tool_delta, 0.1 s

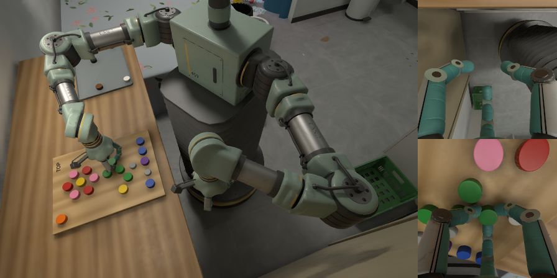R -395 763 381, -1 100 -1, -34 0 94, 23, tips 0 -18 144, 17 10 145, -17 11 144. L -18 660 224, -1 100 0, -77 0 64, 48, tips 0 32 146, 28 -16 147, -27 -16 147. Base. Camera 1574, -3 85 53, 100 4 0

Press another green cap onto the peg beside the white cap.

R499501511499499500485t500518490i475486484m524486485 L501500500500500500499t500501500i500500499m499500499 B500500500
